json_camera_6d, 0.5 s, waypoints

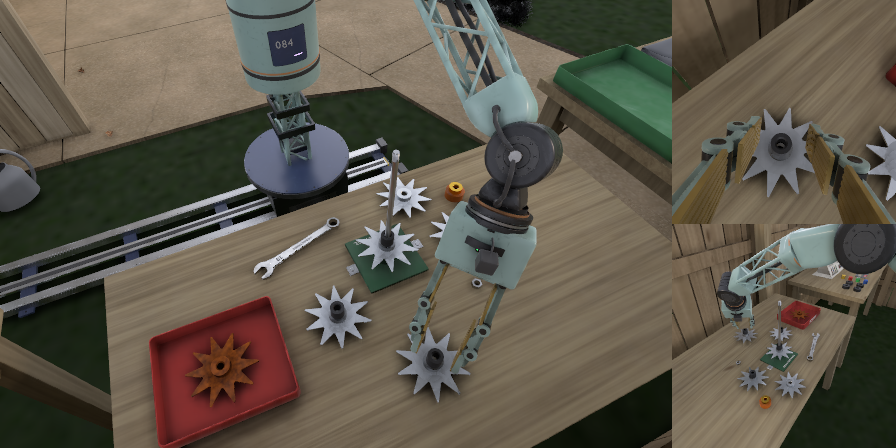R 176 207 657, -23 89 39, -87 -37 33, 58. Camera 741, -4 -62 -79
{"arm": {"position": [0.176, 0.207, 0.657], "rotation": [-0.441, 0.262, -0.859, -0.867, -0.372, 0.331], "gripper": 0.058}}

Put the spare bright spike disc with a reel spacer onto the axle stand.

{"arm": {"position": [0.178, 0.234, 0.692], "rotation": [-0.445, 0.262, -0.856, -0.866, -0.368, 0.337], "gripper": 0.058}}
